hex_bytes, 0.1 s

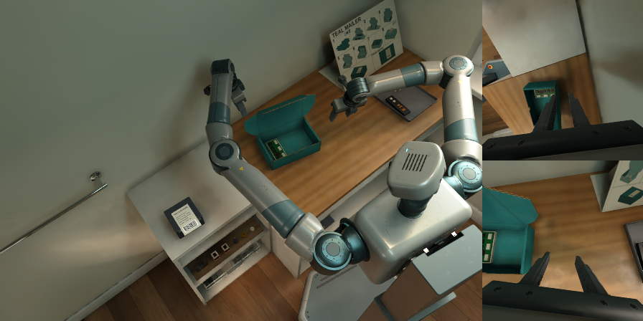R 314 1326 1072, -10 95 30, 96 1 29, 64. L -99 1214 1037, 19 98 9, -46 1 89, 30. Base. Camera 1455, -7 84 55, 100 9 0

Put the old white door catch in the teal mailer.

8C29678437AB80A8FC7FE800800800800800800C42800800800
